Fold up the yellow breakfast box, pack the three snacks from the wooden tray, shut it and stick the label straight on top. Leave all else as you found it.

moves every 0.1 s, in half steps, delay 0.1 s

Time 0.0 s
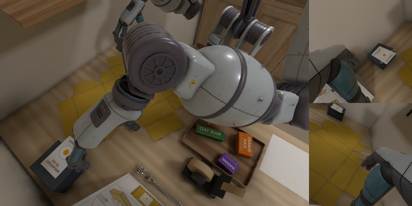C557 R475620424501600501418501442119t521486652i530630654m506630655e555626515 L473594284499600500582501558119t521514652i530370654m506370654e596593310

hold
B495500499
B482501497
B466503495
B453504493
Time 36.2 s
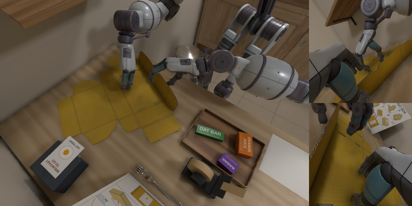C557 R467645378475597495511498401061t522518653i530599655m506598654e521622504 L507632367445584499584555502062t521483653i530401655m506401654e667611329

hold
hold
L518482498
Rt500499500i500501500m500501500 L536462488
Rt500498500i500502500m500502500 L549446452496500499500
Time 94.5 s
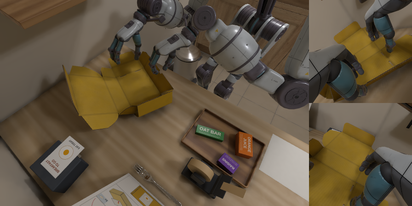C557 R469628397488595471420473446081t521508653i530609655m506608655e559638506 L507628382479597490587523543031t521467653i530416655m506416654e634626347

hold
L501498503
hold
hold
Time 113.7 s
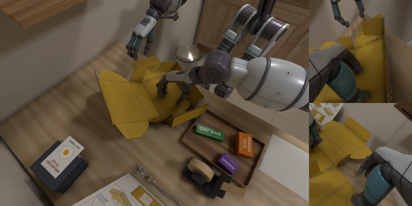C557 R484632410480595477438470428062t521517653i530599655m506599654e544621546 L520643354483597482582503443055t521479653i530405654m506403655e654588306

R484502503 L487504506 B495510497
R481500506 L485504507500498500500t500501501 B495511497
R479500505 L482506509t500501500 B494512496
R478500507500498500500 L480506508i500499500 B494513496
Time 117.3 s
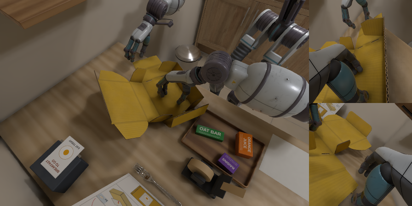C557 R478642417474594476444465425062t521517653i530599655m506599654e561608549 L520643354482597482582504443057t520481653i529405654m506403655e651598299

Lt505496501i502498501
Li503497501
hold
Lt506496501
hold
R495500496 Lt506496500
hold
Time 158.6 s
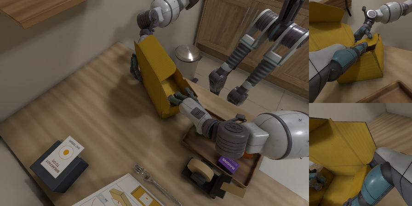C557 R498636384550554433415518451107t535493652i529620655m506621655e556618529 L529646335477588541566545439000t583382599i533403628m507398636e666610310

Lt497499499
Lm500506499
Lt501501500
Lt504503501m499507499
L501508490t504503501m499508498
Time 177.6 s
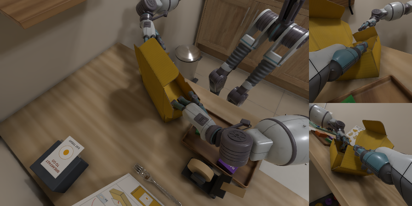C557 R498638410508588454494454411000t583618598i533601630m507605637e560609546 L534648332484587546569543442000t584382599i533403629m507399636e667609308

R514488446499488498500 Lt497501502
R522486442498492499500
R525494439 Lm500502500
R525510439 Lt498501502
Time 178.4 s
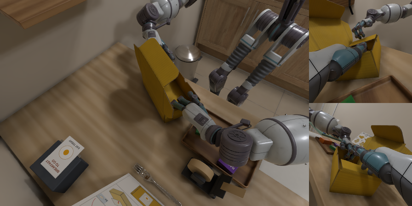C557 R506635390513587452502452412000t583618598i533601630m506600632e555616531 L534648332484587546569543442000t581381598i533403629m507399636e667609309

Rm501505506
hold
Rm500500501 Lt499501503m500502500
R498506499m499498500
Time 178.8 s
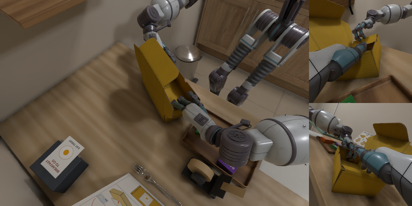C557 R507638388514588454503453412000t583618598i533601630m508609640e555616530 L534648332484587546569543442000t582382598i533403629m507398636e667609308

R504520489503500497500m499497499 Lt500501503
R510534482504500493500 Lm500503500
R509542484506500487500m500497498 Lt499501503
R504546493507500485500
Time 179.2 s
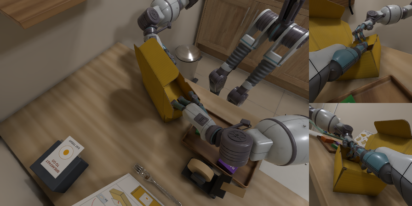C557 R508640387515588455502454411000t583618598i533601630m507608639e555617528 L534648332484587546569543442000t584382598i533403629m507398636e667609308

R498542501507500485500m500496499 Lt498501503
R493536510506500487500
R490526518m500497499 Lt497500502
R489520522 Lt496500502m499502500
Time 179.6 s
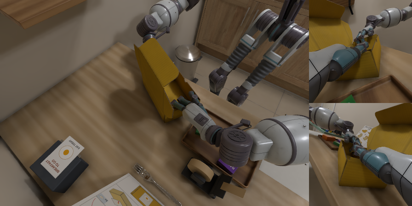C557 R509648387524588458498457410000t583618598i533601630m507606638e555618526 L534648332484587546569543442000t586383599i533403629m507399636e667609308

R487512523m499495499 L499522502t498501503
R486508525t500499501m499493499 L501522498t497501502
R484504524m499492499 L502522494
R484500524t500498502m499490498 L502522492
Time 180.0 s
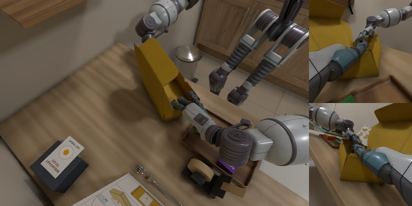C557 R508649390525588459498459409000t583619597i533602630m507610638e555617528 L534648332485588546569542442000t584382598i533403629m507398636e667609308

Rt501498503i500496499m499488498 L505522491t499502503m500504500
R487500515t501497503m499487497 Lm499505500
Ri499494498m499486496
R486500510496504499500m499485496 Lm499506500
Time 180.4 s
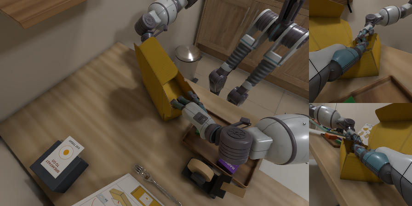C557 R508649392525589461499460408000t584618598i534603631m507611639e554616529 L534648332486589544570540440000t581381597i533403629m507397636e667608308

Ri499494497m499485495 Lt500502504
Rm499485495 Lm499507500
R488502511t501498502m499485494 Lt501503504
Ri499495497 Lt501503504m499508500
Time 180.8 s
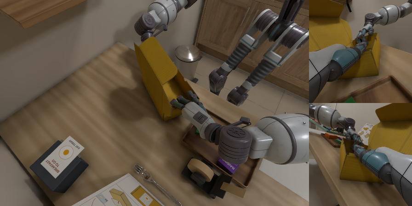C557 R508649392525589462499461408000t583618598i533602630m507608639e554616529 L534648332486589543569540440000t582381598i533403629m507397636e667608307

Ri499495498m499485494
Ri499495498 Lt501503504
Rm499485494 Lt500503504m499508499
Rt501499503i500495498
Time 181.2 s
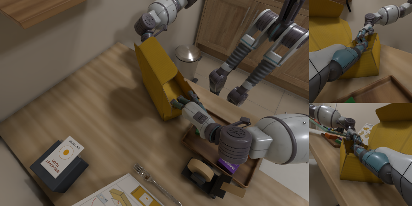C557 R508649392525589462499461408000t583618598i533601630m507607638e554616529 L534648332486589543569539440000t584382598i533403629m507397636e667608307

Rm500485493 Lt500503504i501500499m500509499
R488506513i500495498m500484493 Lt499503504
R486510510t498499502
R486514510t497500502
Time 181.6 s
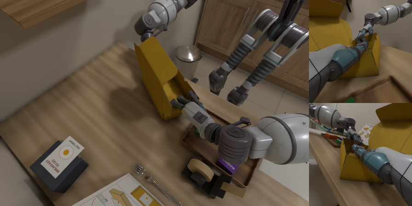C557 R508649392525589462499460408000t587616599i533600630m507606638e554616529 L534648332486589543569539440000t584382599i534403628m507398636e666608307

R488518511 Lm499509499
R488522513 Li499500500
R488528513t498498503
R488532511
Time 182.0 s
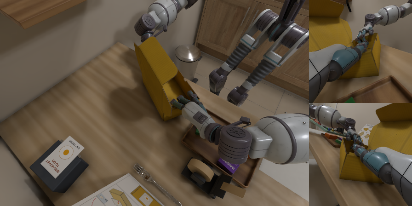C557 R508649392525589461499460409000t586618597i533599629m507605637e554617528 L534648333487589543570539440000t582382599i533403628m507398636e666608307

R488536511t497498504i499498499 Lt501503503i500500501
R490540512t498497505m499487496
R490542512i500499500m499488497 Lt502504503m499510499
R490542512t498496506i500500501m499489499
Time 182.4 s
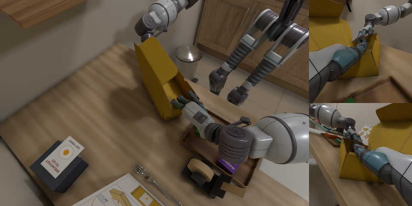C557 R508650392524589460499459409000t583619596i532598628m507603634e555617528 L534648333487589543570539440000t582382599i533403629m507398636e666608307

R490542512t499496507i500501501
Rt499496507m498490500 Lt502503503
Ri500502500m498490500
Rt498495508m498490501 L504518487t503502502i500506497m500505500
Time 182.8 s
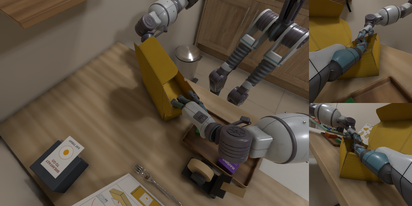C557 R508650392524589460500459409000t583619596i533598629m507603635e555617528 L534648333487589543570539440000t581382598i533403629m507399636e666608307

L506484487t502501501i499515491m500501500
Rm499491501 L508446488t501501500i500505496m500507495
Rt498495508 L513410491i500506496
Rm498492500 L524398491e536466471
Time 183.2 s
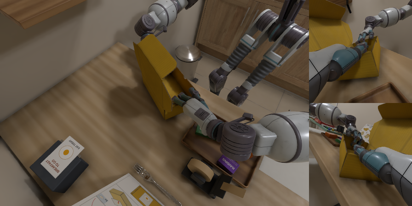C557 R507650393524588460500459409000t584618598i533600629m507604637e555617529 L535642334488590542570538439000t583382598i533404628m507399635e667607306

Ri500500501 L542406492t501500500m500507496e552462472
Ri500498500 L560418487t500499500m500508496
Rm497481496 L579436474t495497499m500508497
Rt501496504i500492499m496476496 L590452459t493497499i499511493
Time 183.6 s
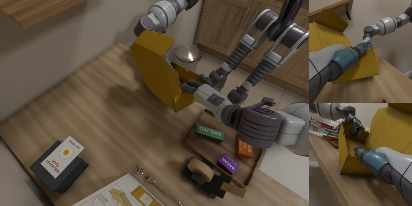C557 R509651391528587459501457410000t581618600i534608631m511619641e555618527 L544627336489591541570536439000t583382598i533398631m507398634e675599300

Rt502496504i499488498m494471495 L589462429t494497499i499513492m500509496
R498500499500500500500t503496504i497484497m492466493 L496500499500500500500t494498499
Rt503496504i496480497m490461491 Lt495498499
Ri497483495m494465489
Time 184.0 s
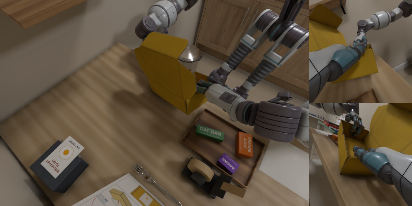C557 R512649388527589463509460409000t583615602i534601630m508609640e552617525 L550627336495595532572526435000t574378597i533399629m507399633e682593296

Ri499499500m497475488 Lt498499499
R491506514 L514488490
Rt500501499i500503501 L510490486m500506498
R481512515 L503494484t503501501i500508497m500503500
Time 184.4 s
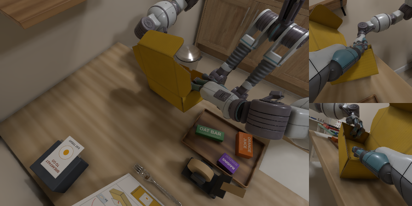C557 R512649388529588461508457410000t584614603i532597629m506605637e553618524 L549628337494593536571529436000t572377596i533400629m507400633e679595297

R473512515501512496500t500502498i501503500m499477489 L496498480512498510500t508503502i500503499m500499503
R470510516501514496500t500501498 L489506476t509504502i501501500m500496504
R471508514501516498500t501501498 L484514470512496510500t508504502
R469506512501516498500t501500498m500480492 L476520468513494512500i500507497
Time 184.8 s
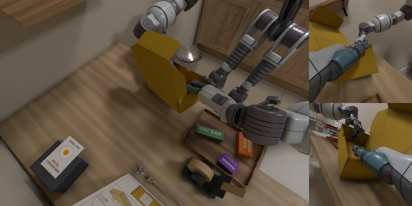C557 R510650388528587461506458410000t585616600i533600629m505602636e553618524 L546630335492592538571532437000t580380598i533392632m507392638e678597298

R465506510501514498500t499501499m500482492 L473526465513494512500i500510496m499505500
R463504512501514498500t498501499m500484493 L469530463513494512500i500512495
R465502512t498501500m500485494 L469532463514492510500i500513495m499508499
R469502512499512498500m500486494 L473532467514490510500i499515494m499510498
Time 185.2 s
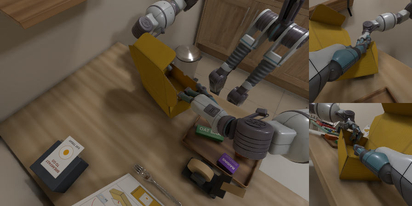C557 R506650388526588461501459409000t584618597i533600629m505600635e552617524 L539637331487590542571538440000t583382599i534392632m507389639e674602302

R473502513m500487495 L480530469512490508500i499515493m499511498
R478500512497508497500t499499501m500488495 L491528474512490508500i499515493m499511498
R479498513497506497500m499488495 L499524477510488507500i499515493m499512497
Rt500499502m499489495 L505520478509488505500m499512497
